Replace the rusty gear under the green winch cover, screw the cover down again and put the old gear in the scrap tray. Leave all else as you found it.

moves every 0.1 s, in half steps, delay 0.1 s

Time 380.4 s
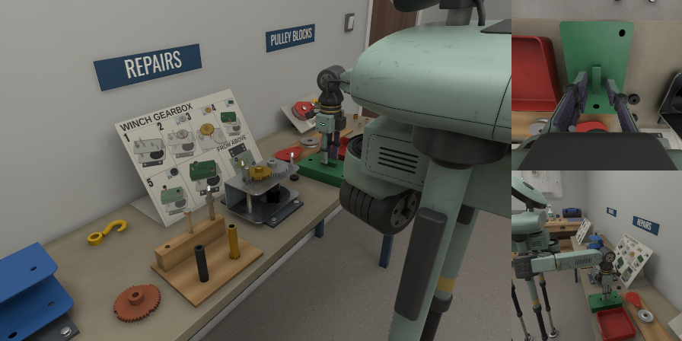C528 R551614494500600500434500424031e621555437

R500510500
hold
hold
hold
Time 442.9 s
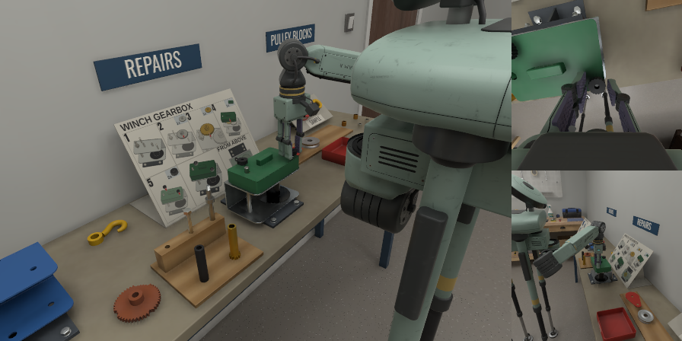C528 R519591460499600500571500570036e606555453

R500500500501430499500
R500500500500478500500
R500500500500540500500
R500500500500586500500e511448467
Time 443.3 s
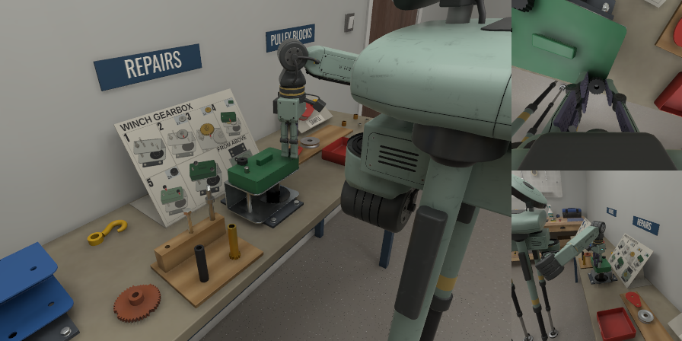C528 R519591460499600500541500591027e605557454

R500500500500610500500
R500500500500616500500e506458473
R500500500499616501500e502486491
R500500500499614501500e500496497
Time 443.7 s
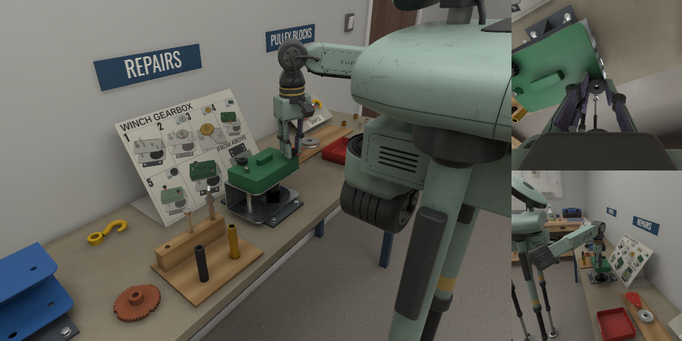C528 R519591460500600501593500536027e607547448

R499500499499616501500e499506504
R499500499499614501500e499508504
R499500499499614501500e501504501
R499500499499616501500e500506503
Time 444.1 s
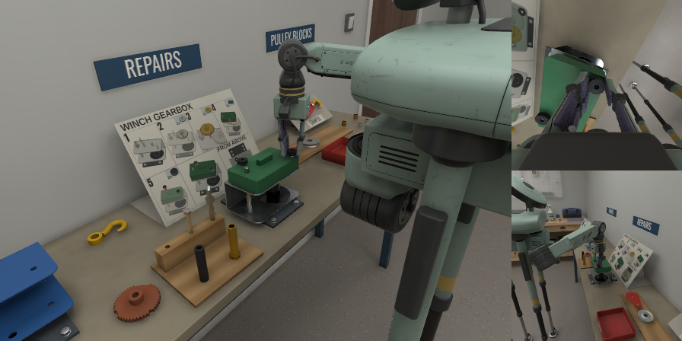C528 R519591460500600500590500456027e607548448

R499500499500616500500e501498499
R499500499501616501500e501500499
R499500499500616503500e502510504
R499500499500614503500e501500499
